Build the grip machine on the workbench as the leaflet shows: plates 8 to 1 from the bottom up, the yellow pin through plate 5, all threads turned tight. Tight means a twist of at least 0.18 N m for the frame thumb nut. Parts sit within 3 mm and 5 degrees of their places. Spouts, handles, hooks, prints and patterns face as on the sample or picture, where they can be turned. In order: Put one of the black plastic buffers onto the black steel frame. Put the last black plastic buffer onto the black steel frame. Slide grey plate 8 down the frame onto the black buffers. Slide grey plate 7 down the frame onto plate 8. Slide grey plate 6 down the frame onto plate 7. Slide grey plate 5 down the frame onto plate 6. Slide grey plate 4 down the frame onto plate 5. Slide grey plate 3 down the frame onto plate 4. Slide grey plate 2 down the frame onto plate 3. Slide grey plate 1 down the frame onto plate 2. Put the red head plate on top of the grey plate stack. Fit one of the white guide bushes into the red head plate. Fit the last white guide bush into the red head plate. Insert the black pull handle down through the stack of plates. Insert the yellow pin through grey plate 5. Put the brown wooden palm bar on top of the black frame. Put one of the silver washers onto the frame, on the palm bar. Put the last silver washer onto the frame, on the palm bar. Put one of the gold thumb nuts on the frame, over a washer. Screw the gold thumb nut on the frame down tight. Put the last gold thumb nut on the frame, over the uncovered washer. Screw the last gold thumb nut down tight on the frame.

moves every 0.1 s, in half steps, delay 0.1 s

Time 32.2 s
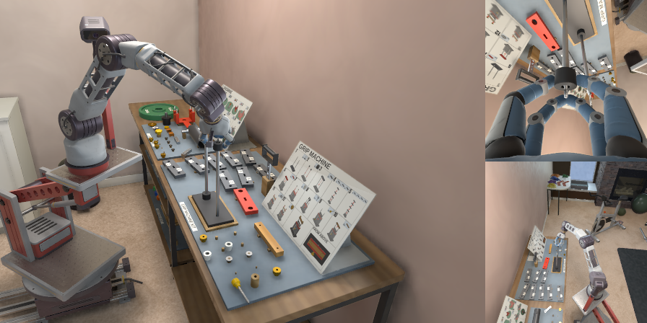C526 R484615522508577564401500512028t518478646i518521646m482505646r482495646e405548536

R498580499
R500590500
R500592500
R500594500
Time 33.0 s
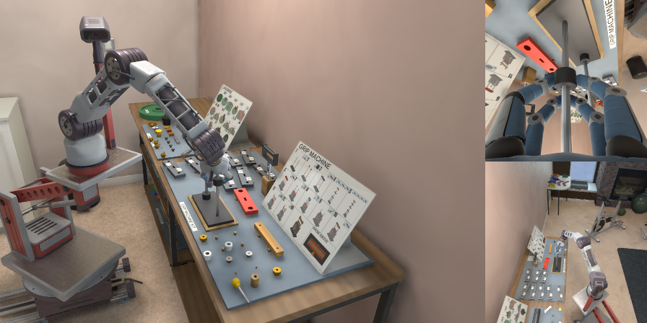C526 R485648522508576564401500512028t518478646i518521646m482505646r482495646e412558531

R501592498
R500590500
R500586500
R500568500
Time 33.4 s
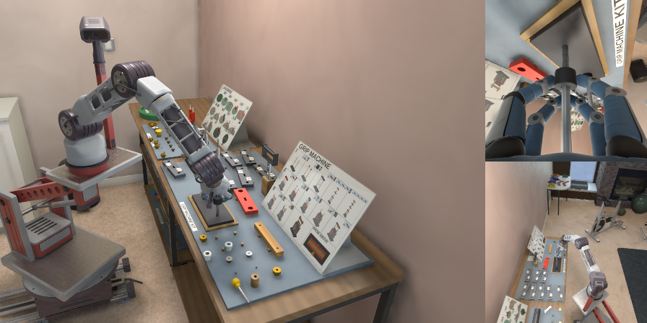C526 R485670522508576564401500512028t518478646i518521646m482505646r482495646e418567527

R500546500
R500528500
R500520500
R500512500
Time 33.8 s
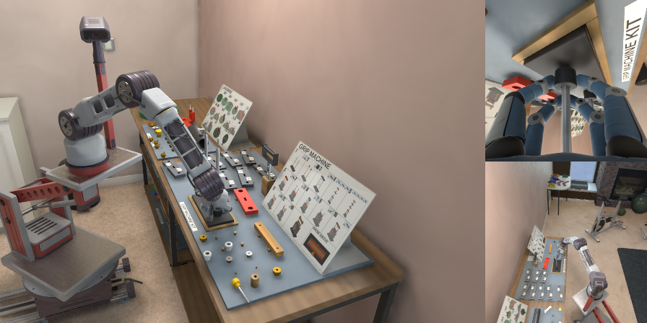C526 R485681522508576564401500512028t518478646i518521646m482505646r482495646e421574525

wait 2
Rt500512495i500483494m500481490r500519490
Rt500504498i500494498m500493497r500507497
Rt500499500i500500501m500501500r500499500
Ri500501500
Rt500499500
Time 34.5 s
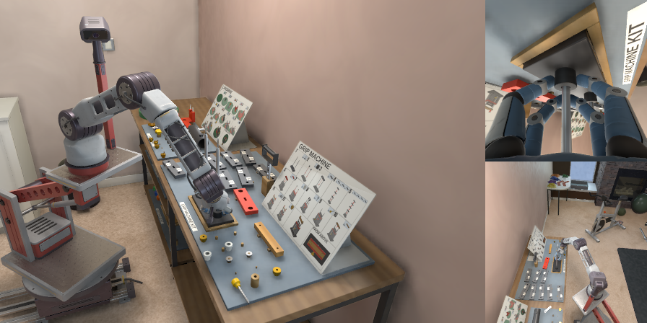C526 R485683522508577564401500512031t518476646i518523646m482507647r482493647e421574524

Ri500501499m500500499r500500499
Rt500497500i500502500m500502500r500498500
Rt500493500i500507500m500508500r500492500
Rt500490500i500510500m500515500r500485500
Rt500493500i500508500m500517500r500483500
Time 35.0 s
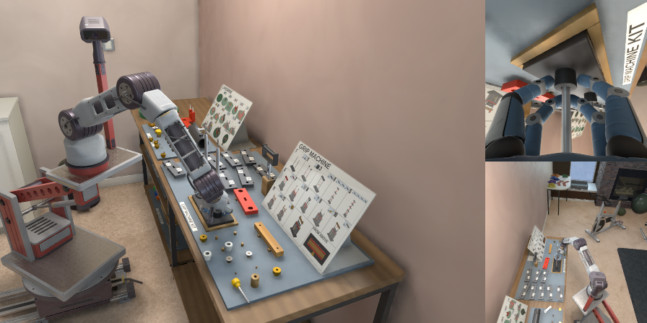C526 R485683522508577564401500512037t518473646i518525646m482509646r482491646e421574524

Rt500497500i500504500m500516500r500484500
Rt500501500i500500501m500510500
Rt500502501i500498501
Rt500503500i500497500
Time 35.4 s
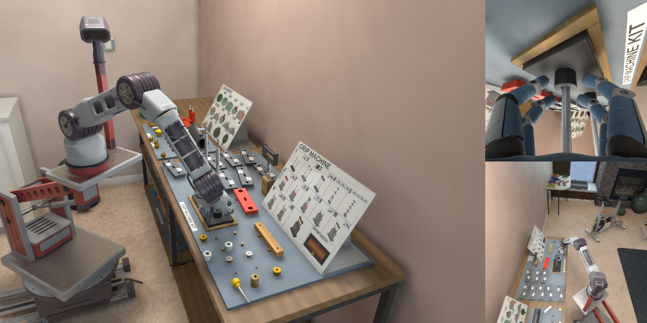C526 R485683522508577564401500512051t518467646i518533646m482527646r482473646e421574524

Rt500503500i500497500
Rt500503500
hold
R498496499
R499482491
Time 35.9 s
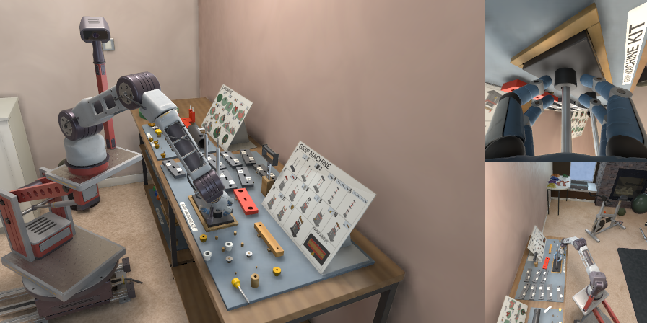C526 R485683522508577564401500512043t518471646i518530646m482529646r482471646e421574524

R497462480
R495440462
R491424445498498499500t500498500i500502500m500502500r500498500
R474428432493492497500t500494500i500505500m500506500r500494500
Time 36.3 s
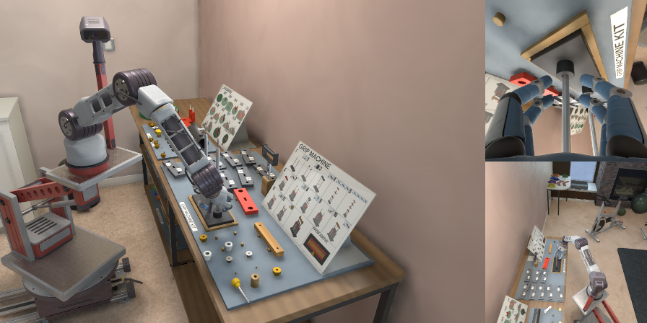C526 R484673516508577564401501512043t518471646i518529646m482529646r482471646e419572524

R454442429483484494500t500491500i500509500m500509500r500491500
R432466431472474489500t500489500i500511500m500511500r500489500
R418486441465466486500t500489500i500512500m500512500r500488500
R411498464461458485500t500490500i500510500m500510500r500490500
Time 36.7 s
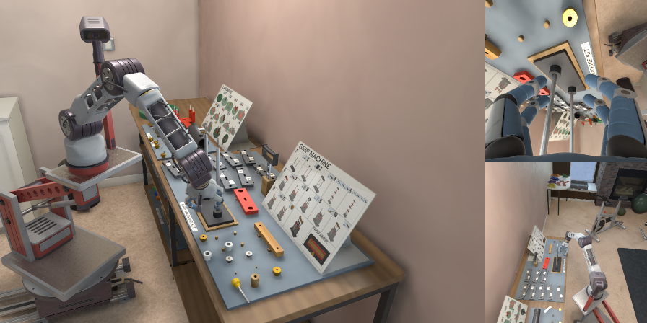C526 R473663502505585552400507498062t518461646i518538647m482538646r482461647e411563522

R410498494463454486500m500507500
R416498530465450486500
R423498561470448489500
R436498585476448491500
